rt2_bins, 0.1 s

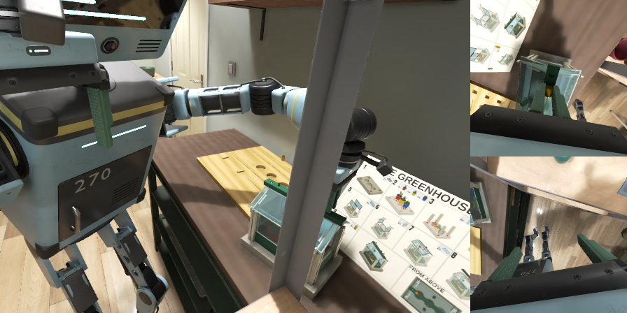R 367 -228 467, 0 0 -100, 0 -100 0, 110. L 623 220 231, 1 0 -100, -25 -97 0, 14. Base. Camera 657 -350 600, -43 79 -44, 86 50 7

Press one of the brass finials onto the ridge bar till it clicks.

0 128 128 128 128 128 128 0 128 128 127 128 128 128 255 128 128 128
